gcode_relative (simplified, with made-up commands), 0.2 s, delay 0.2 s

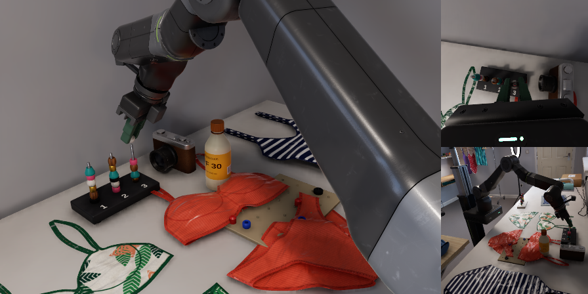R 855 -86 144, 45 21 -87, 41 -91 0, 17. Base. Camera 77 274 526, 70 -55 -45, -62 -78 -1

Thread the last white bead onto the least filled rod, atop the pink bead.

G91 G1 X0.0 Y-0.3 Z-11.9 A0.0 B0.0 C0.0 S0.0
